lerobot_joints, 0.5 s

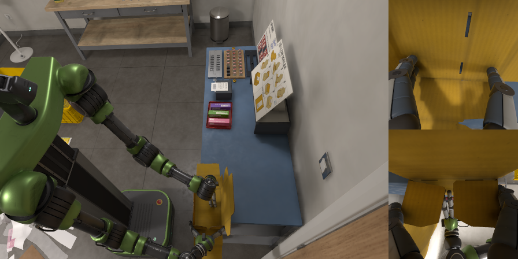R joints 16 6 75 -109 57 -25, 557 -143 835, 6 84 -54, -99 1 -10, 126, tips 0 -101 128, 12 81 143, -12 86 139. L joints -28 27 61 -38 -100 -63, 589 32 817, 12 -1 -99, 2 100 -1, 126, tips 0 75 145, 12 -74 146, -12 -75 146. Torso joints 667. Base. Camera 620 -424 2155, -10 54 -83, 100 4 -9
{"right_j1.pos": 15.5, "right_j2.pos": 5.6, "right_j3.pos": 75.4, "right_j4.pos": -108.5, "right_j5.pos": 57.2, "right_j6.pos": -24.6, "right_grip.pos": 100, "right_thumb_x.pos": 0.0, "right_thumb_y.pos": -101.1, "right_thumb_z.pos": 128.2, "right_index_x.pos": 11.5, "right_index_y.pos": 80.5, "right_index_z.pos": 142.6, "right_middle_x.pos": -11.5, "right_middle_y.pos": 85.7, "right_middle_z.pos": 138.8, "left_j1.pos": -28.1, "left_j2.pos": 27.0, "left_j3.pos": 60.5, "left_j4.pos": -38.1, "left_j5.pos": -99.9, "left_j6.pos": -62.8, "left_grip.pos": 100, "left_thumb_x.pos": 0.0, "left_thumb_y.pos": 75.4, "left_thumb_z.pos": 145.3, "left_index_x.pos": 11.5, "left_index_y.pos": -74.2, "left_index_z.pos": 146.5, "left_middle_x.pos": -11.5, "left_middle_y.pos": -74.6, "left_middle_z.pos": 146.1, "t1.pos": 667.4, "forward.pos": 0.0, "left.pos": 0.0, "turn_left.pos": 0.0}

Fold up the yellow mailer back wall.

{"right_j1.pos": 15.2, "right_j2.pos": 6.1, "right_j3.pos": 74.9, "right_j4.pos": -108.9, "right_j5.pos": 57.7, "right_j6.pos": -24.4, "right_grip.pos": 100, "right_thumb_x.pos": -1.0, "right_thumb_y.pos": -84.7, "right_thumb_z.pos": 139.3, "right_index_x.pos": 11.5, "right_index_y.pos": 72.5, "right_index_z.pos": 146.3, "right_middle_x.pos": -11.5, "right_middle_y.pos": 85.0, "right_middle_z.pos": 139.3, "left_j1.pos": -28.7, "left_j2.pos": 27.8, "left_j3.pos": 57.5, "left_j4.pos": -39.3, "left_j5.pos": -99.5, "left_j6.pos": -61.0, "left_grip.pos": 100, "left_thumb_x.pos": 0.0, "left_thumb_y.pos": 74.3, "left_thumb_z.pos": 145.2, "left_index_x.pos": 11.5, "left_index_y.pos": -71.1, "left_index_z.pos": 147.6, "left_middle_x.pos": -11.5, "left_middle_y.pos": -74.0, "left_middle_z.pos": 146.5, "t1.pos": 666.8, "forward.pos": 0.0, "left.pos": 0.1, "turn_left.pos": 0.0}
